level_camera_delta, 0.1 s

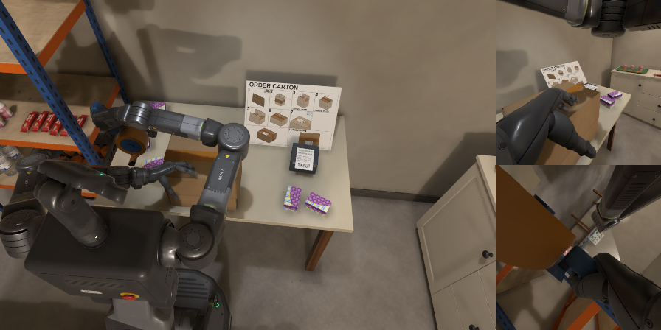R -507 829 813, -52 18 84, -77 33 -55, 0, tips 36 65 102, 20 36 72, 5 33 72, -9 29 69, -22 29 69. L -222 988 605, 64 75 -16, -56 30 -77, 94, tips 15 8 124, 21 -101 126, 4 -101 125, -16 -95 123, -29 -100 105. Base. Camera 2047, 0 82 57, 100 0 0

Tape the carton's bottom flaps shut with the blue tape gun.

R500498500499500499500t498509494i500507481m500512486r498510477l500510476 L500498500500500500499t500500500i500500500m500500500r501494499l501499499 B500500500
